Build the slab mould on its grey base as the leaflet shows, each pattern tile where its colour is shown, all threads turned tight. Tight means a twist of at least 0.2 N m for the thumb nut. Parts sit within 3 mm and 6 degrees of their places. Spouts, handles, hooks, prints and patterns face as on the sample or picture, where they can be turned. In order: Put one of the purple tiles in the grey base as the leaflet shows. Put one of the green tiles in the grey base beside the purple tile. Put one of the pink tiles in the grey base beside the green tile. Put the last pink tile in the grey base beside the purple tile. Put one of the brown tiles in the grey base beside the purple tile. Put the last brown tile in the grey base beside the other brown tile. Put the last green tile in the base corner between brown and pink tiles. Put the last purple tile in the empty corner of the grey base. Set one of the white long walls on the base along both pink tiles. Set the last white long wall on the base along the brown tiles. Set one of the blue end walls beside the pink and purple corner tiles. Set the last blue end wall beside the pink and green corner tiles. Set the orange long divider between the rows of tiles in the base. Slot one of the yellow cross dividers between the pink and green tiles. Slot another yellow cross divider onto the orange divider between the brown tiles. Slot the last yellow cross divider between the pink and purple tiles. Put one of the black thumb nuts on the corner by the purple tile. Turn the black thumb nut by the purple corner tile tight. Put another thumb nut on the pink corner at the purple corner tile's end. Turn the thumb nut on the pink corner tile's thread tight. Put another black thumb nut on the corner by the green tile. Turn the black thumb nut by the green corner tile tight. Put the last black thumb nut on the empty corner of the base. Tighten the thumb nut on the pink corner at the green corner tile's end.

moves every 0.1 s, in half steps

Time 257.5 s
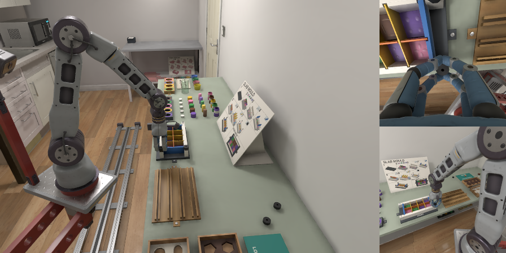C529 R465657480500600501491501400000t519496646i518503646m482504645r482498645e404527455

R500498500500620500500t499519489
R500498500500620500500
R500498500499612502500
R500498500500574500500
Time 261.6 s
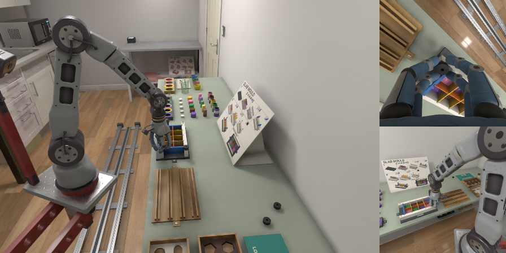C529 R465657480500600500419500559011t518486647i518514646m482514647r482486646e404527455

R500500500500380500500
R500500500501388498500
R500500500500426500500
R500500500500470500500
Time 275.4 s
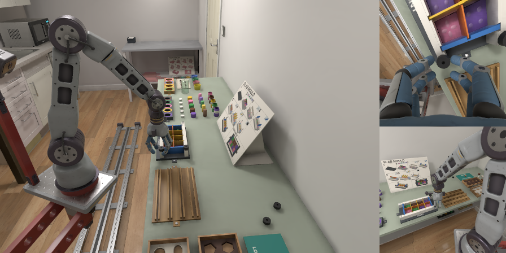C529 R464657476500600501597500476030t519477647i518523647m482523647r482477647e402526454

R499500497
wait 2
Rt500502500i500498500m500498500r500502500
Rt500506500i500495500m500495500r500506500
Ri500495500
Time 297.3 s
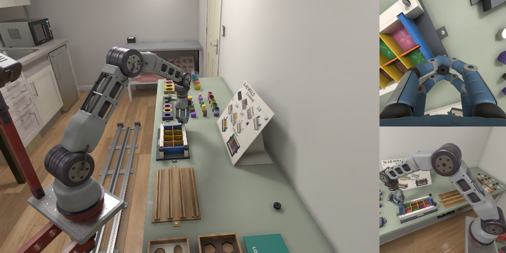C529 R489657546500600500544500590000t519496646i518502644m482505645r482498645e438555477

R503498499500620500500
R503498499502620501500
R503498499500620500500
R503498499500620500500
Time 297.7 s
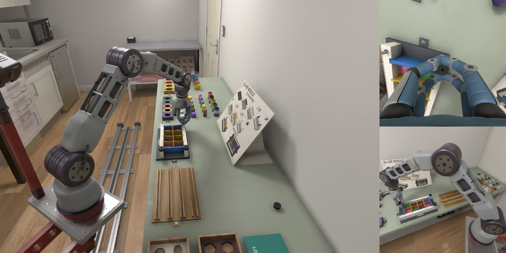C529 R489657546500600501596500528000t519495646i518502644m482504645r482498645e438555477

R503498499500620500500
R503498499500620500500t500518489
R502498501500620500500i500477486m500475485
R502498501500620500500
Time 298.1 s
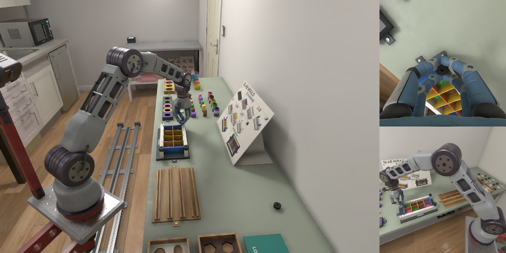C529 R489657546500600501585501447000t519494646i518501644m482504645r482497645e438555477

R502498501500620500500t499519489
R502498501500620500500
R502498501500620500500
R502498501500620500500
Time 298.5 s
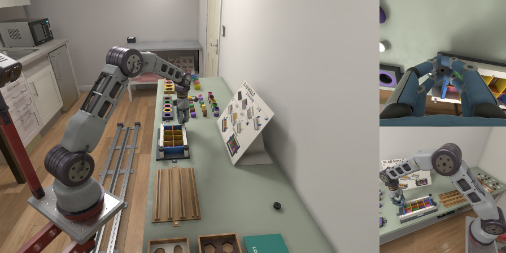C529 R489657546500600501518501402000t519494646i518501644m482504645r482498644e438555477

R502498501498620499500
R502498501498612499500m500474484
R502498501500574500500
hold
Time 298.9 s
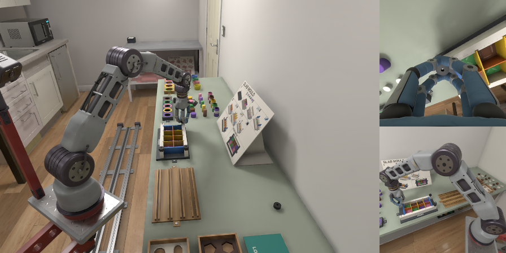C529 R489657546500600501456501410000t519494646i518501644m482505646r482498644e438555477

hold
R503498499501500498500
hold
hold
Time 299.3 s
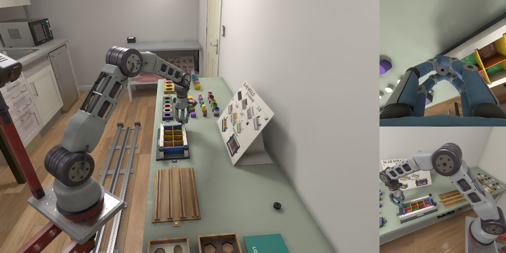C529 R489657546501600501455501411000t519494646i518501644m482505646r482498644e437555477

hold
R502498501500494500500t500517491i500481489m500477486r500520488
R502498501500484500500t500507495i500493495m500489493r500508495
R502498501500446500500t500497499i500507501m500503499r500494501
R503498499500408500500t499493501i500512503m500509502r500489503
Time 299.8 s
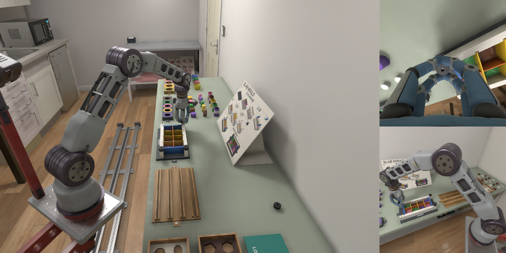C529 R489657546500600501469501405000t519495645i518503644m482504644r482497644e438555477

R503496499500384500500t499491502i500512503m500511502r500488502
R501498498500378500500t499493502i500510503m500511503r500490502
R500500500500378500500t500498500i500505501m500508501r500495501
R500500500500380500500i500501500m500501500r500499500
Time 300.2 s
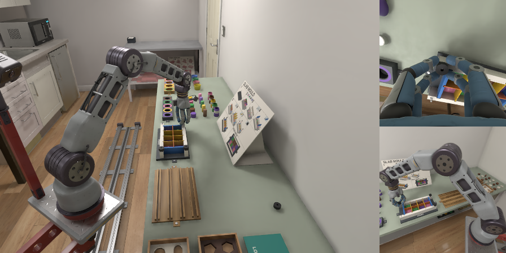C529 R489657546500600501548501412013t518486647i518515647m482515647r482485647e438555477

R500500500501380498500i500498500r500502500
R500500500501380498500m500498500
R497500501500380500500m500498500
R500500500500380500500
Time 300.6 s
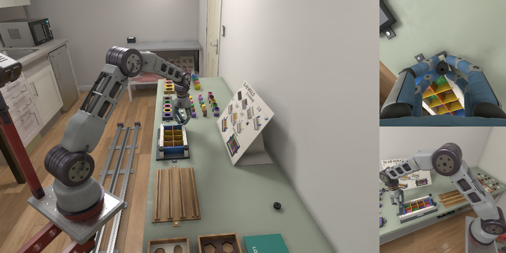C529 R489657546501600501597500476011t518486646i518513647m482514647r482487647e438555477

R500500500500380500500
R500500500500380500500
R500500500500380500500
R500500500500380500500
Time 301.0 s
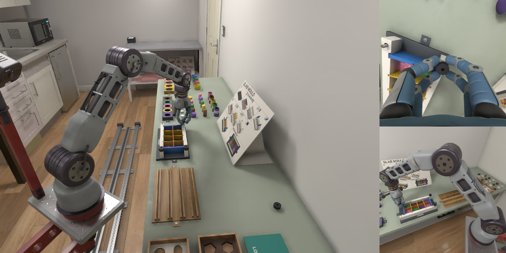C529 R489657546500600501583499556011t518486646i518513647m482513647r482487647e438555477

R500500500500380500500
R500500500500380500500
R500500500500380500500
R500500500500380500500
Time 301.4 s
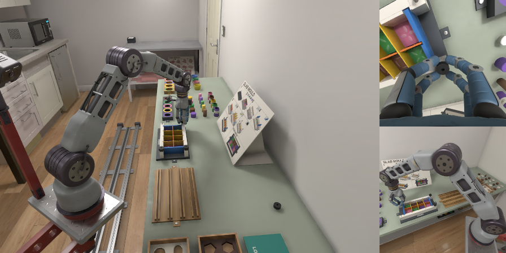C529 R489657546500600501514499599011t518486646i518513647m482513647r482487647e438555477

R500500500500380500500
R500500500501382498500
R500500500501382498500
R500500500498380499500
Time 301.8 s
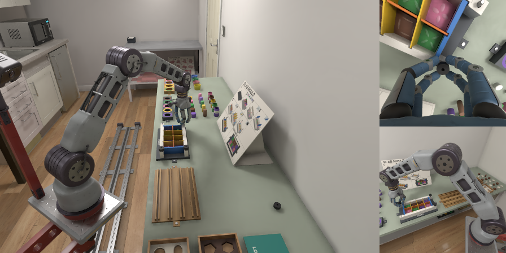C529 R489657546500600501436499577011t518486646i518513647m482513647r482487647e438555477

R500500500498380499500
R500500500500380500500
R500500500500380500500
R500500500500380500500
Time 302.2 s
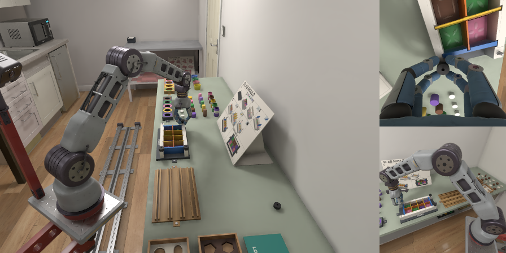C529 R489657546501600501400500504011t518486646i518513647m482513647r482487647e438555477

R500500500500380500500
R500500500500388500500
R500500500500426500500
hold
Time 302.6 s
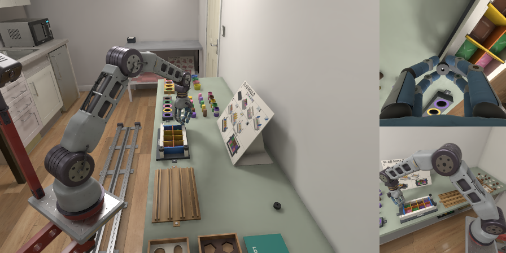C529 R489657546500600501422501437011t518486646i518513647m482513647r482487647e438555477

R500500500
hold
hold
R500500500500504500500t500503500i500496500m500496500r500504500
R500500500500514500500t500505500i500494500m500495500r500505500
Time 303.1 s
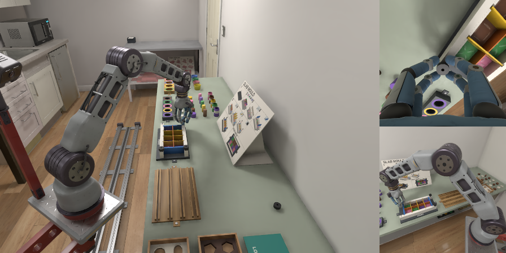C529 R489657546500600501423501436009t518487646i518513647m482513647r482487647e438555477

R500500500500552500500i500494500m500495500r500505500
R500500500500592500500t500505500i500494500m500494500r500505500
R500500500500614500500t500505500m500499500r500505500
R500500500500618500500t500504498i500493497m500492497r500507497
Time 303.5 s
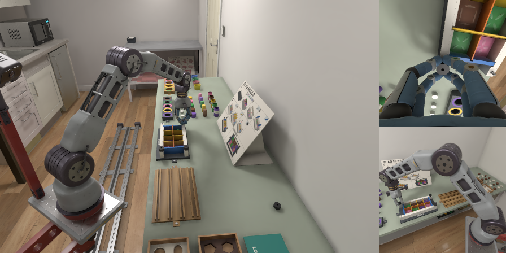C529 R489657546501600501401501484000t518492647i518506647m482509648r482493647e438555477

R500500500500620500500t500512494i500481490m500480490r500518491
R500500500500620500500t500519489i500471483m500470483r500527484
R500500500500620500500t500520489i500470482m500470482r500528483
R500498500500620500500i500474483
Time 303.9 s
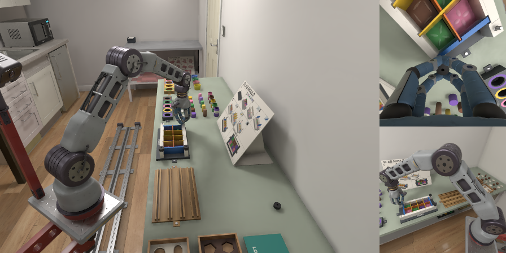C529 R489657546501600501422500562000t519495645i518502646m482506646r482495646e437555477

R500498500500620500500
R500498500500620500500
R500498500500620500500
R501498498502620501500
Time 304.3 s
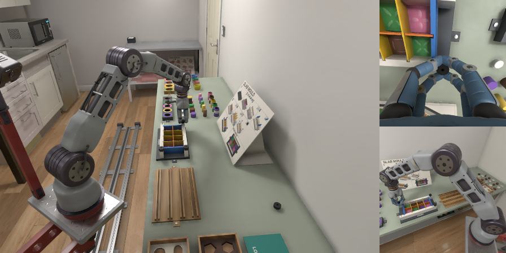C529 R489657546501600500494500600000t519495645i518502646m482506646r482495646e438555477

R501498498502620501500
R501498498500620500500
R500498500500620500500
R500498500500620500500
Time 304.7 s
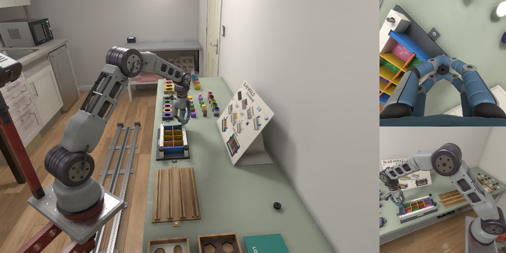C529 R489657546501600501570499572000t519495645i518502646m482506646r482495646e438555477

R500498500500620500500
R500498500500620500500
R501498498500620500500
R501498498502620501500
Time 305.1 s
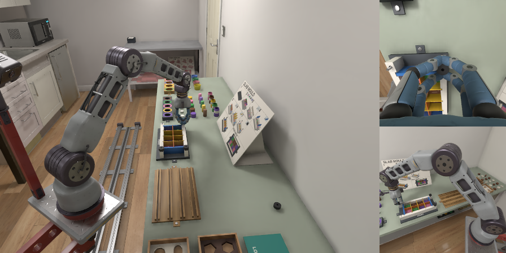C529 R489657546501600501600499507000t519495645i518502646m482506646r482495646e438555477

R500498500502620501500
R500498500500620500500
R500498500500620500500i500473483
R500498500500620500500
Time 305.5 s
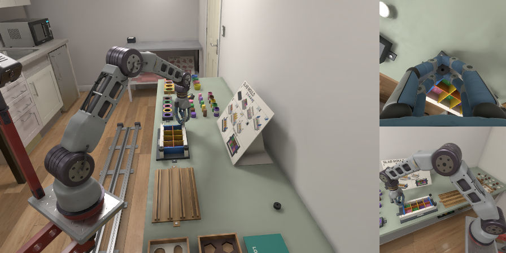C529 R489657546501600501565500424000t519495645i518502646m482506646r482495646e438555477

R500498500500620500500
R500498500500620500500
R500498500500620500500
R500498500500612500500
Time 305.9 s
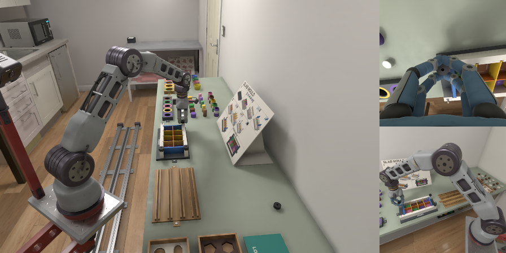C529 R489657546501600501487501401000t519495645i518502646m482506646r482495646e437555477

R500498500500574500500
Rt499516492i500477486m500475486r500524486
R500498500500506500500t499512494i500481489m500479489r500520489
hold
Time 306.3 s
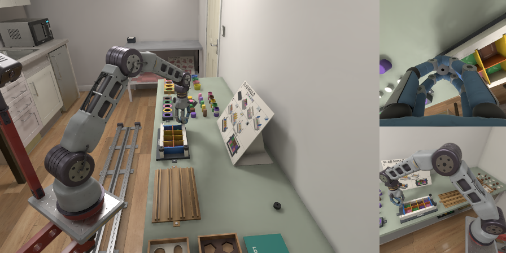C529 R489657546501600501455501410000t519495646i518502646m482506647r482495646e437555477

hold
R500498500500496500500t500511495i500483491m500481490r500518491
R500498500500484500500t500503498i500494496m500491495r500507496
R500498500500448500500t500494500i500506500m500503499r500496499
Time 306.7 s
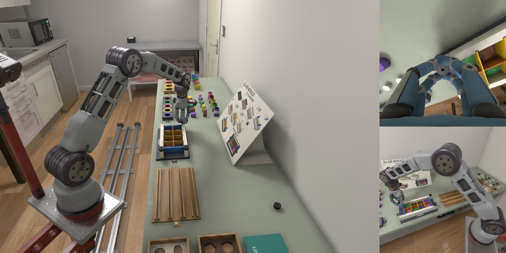C529 R489657546501600501463501407000t519496645i518503646m482506646r482494646e437555477

R500498500500408500500t500491501i500511501m500507500r500492500
R500498500500386500500t499490502i500512501m500508501r500493501
R500498500500380500500i500509501m500508501r500494501
R500500500500380500500t500498500i500504500m500504500r500498500
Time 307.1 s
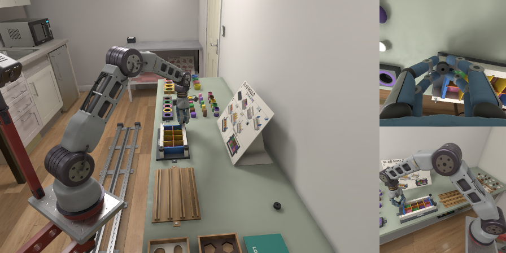C529 R489656546501600501539501408013t518486647i518515647m482514647r482486647e437555477

R500500500500380500500t500501500i500499500m500501500
R500502500500380500500i500498500m500499500
R500500500500380500500
R500500500500380500500
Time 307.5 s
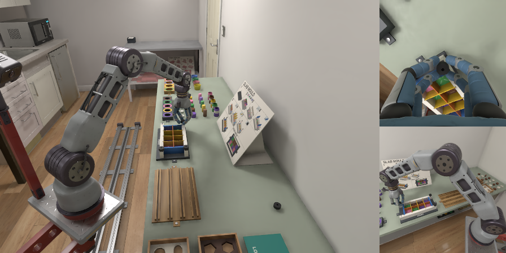C529 R489657546500600501594500467010t518487647i518514647m482514647r482487646e438555477

R500500500500380500500
R500500500500382500500
R500500500500382500500
R500500500500380500500
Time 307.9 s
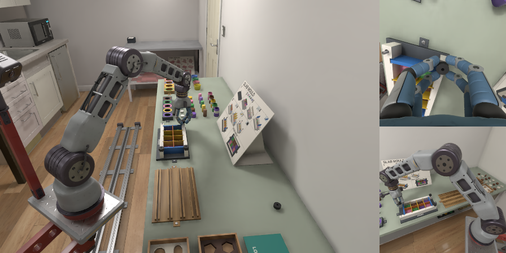C529 R489656546500600501588500547010t518487647i518513647m482513646r482487646e438555477

R500500500500380500500
R500500500500380500500
R500500500500380500500
R500500500500380500500
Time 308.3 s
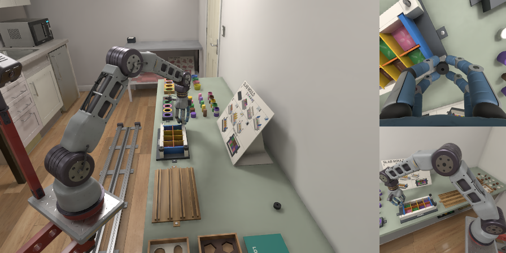C529 R489657546500600501524499597010t518487647i518513647m482513646r482487646e438555477

R500500500500380500500
R500500500500380500500
R500500500500380500500
R500500500500380500500
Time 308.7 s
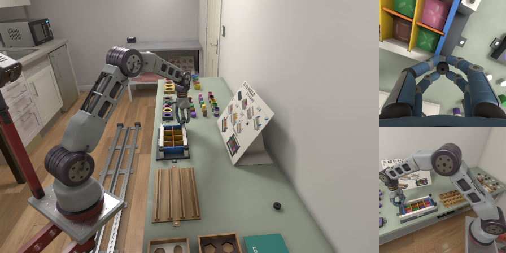C529 R489657546500600500444500583010t518487647i518513647m482513646r482487646e438555477

R500500500500380500500
R500500500500380500500
R500500500501382498500
R500500500501382498500
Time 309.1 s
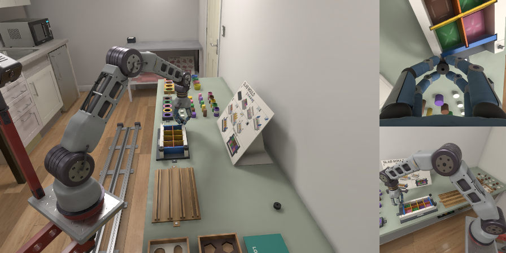C529 R489657546501600501401501515010t518487647i518513647m482513646r482487646e438555477

R500500500500380500500
R500500500500380500500
R500500500500388500500
R498500499500426500500
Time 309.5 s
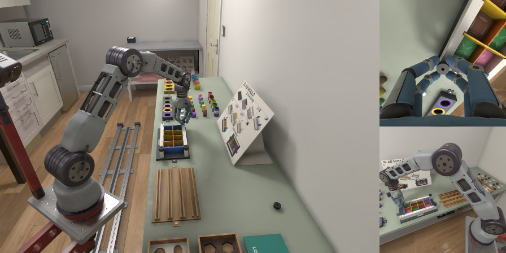C529 R489656546500600501420501440010t518487647i518513647m482513646r482487646e438555477

hold
R500500500500494500500
hold
hold
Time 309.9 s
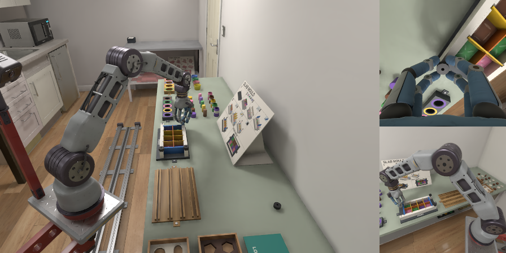C529 R489657546500600501424501435010t518487647i518513647m482513646r482487646e438555477

R500500500500504500500t500504500i500496500m500497500r500503500
R500500500500516500500t500505500i500495500m500495500r500504500
R500500500500554500500t500505500i500495500r500504500
R500500500500592500500t500505500i500494500m500495500r500505500
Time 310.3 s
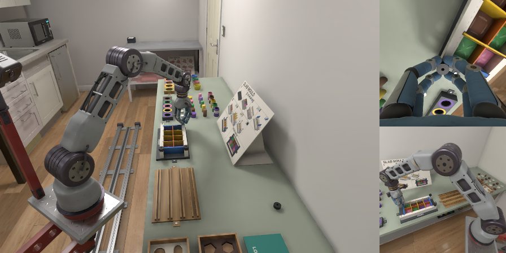C529 R489657546500600501415501448002t518491647i518509647m482510647r482490646e438555477

R500500500500614500500t500505500i500495500m500495500r500505500
R500500500500618500500t500500499m500500499r500505500
R500500500500620500500t500506497i500492497m500492497r500506498
R500500500500620500500t500515493i500482490m500481491r500517491
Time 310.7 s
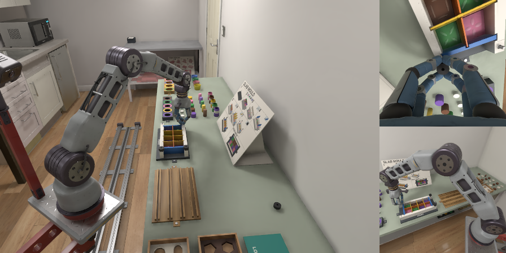C529 R489657546501600501406501535000t518493647i518505647m482508646r482494647e437555477

R500500500500620500500t500522489i500473483m500472484r500525484
R500500500500620500500t500520489i500473483m500471483r500527483
R500498500500620500500
R500498500502620501500
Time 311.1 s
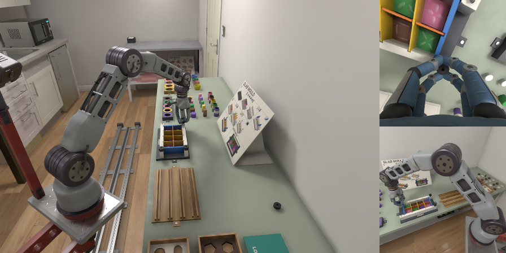C529 R489657546501600500463500593000t519496646i518503646m482505646r482495646e437555477

R500498500502620501500
R500498500500620500500
R500498500499620502500m500474484r500524485
R500498500500620500500
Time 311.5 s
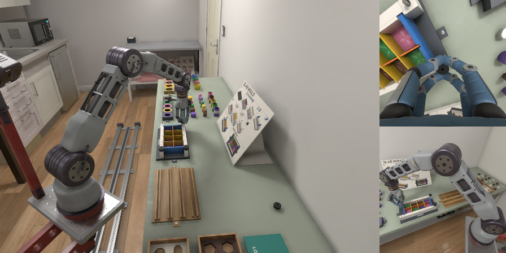C529 R489657546500600500535499594000t519497646i518504646m482504645r482497645e438555477

R500498500500620500500
R500498500500620500500
R500498500500620500500
R500498500500620500500i500472482
